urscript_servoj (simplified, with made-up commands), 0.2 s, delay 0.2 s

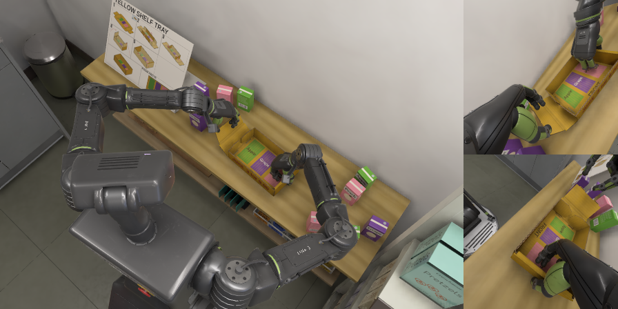R joints 66 32 -83 74 90 -63 -46, 502 -138 822, -7 -25 -97, 10 96 -25, 28, tips 15 24 124, 23 67 125, 6 68 125, -10 40 66, -21 40 60. L joints 75 43 -84 104 58 -59 35, 519 118 941, -2 3 -100, -86 51 3, 40, tips 15 -20 125, 24 -74 126, 6 -75 125, -10 -40 66, -22 -39 59. Torso joints 459. Base. Camera -87 -312 2116, 39 26 -88, 53 -85 -1
right: servoj([1.1438, 0.5611, -1.4538, 1.2924, 1.5663, -1.1081, -0.8049])
right: rq_move(180)
right: set_thumb([0.015, 0.024, 0.124])
right: set_index([0.023, 0.067, 0.125])
right: set_middle([0.006, 0.068, 0.125])
right: set_ring([-0.010, 0.040, 0.066])
right: set_little([-0.021, 0.040, 0.060])
left: servoj([1.3024, 0.7564, -1.4665, 1.8122, 1.0113, -1.0219, 0.6178])
left: rq_move(149)
left: set_thumb([0.015, -0.020, 0.125])
left: set_index([0.024, -0.074, 0.126])
left: set_middle([0.006, -0.075, 0.125])
left: set_ring([-0.010, -0.040, 0.066])
left: set_little([-0.022, -0.039, 0.059])
set_torso([0.459])
set_base([0.000, 0.000, 0.0000])

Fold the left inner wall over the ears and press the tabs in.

right: servoj([1.1402, 0.5576, -1.4579, 1.2854, 1.5629, -1.1072, -0.8070])
right: rq_move(167)
right: set_index([0.023, 0.073, 0.126])
right: set_middle([0.006, 0.071, 0.126])
left: servoj([1.2905, 0.8581, -1.4708, 1.7634, 1.0568, -0.9224, 0.5317])
left: rq_move(172)
left: set_thumb([0.015, -0.023, 0.124])
left: set_index([0.024, -0.071, 0.125])
left: set_middle([0.006, -0.072, 0.125])
left: set_ring([-0.010, -0.041, 0.066])
left: set_little([-0.021, -0.039, 0.059])
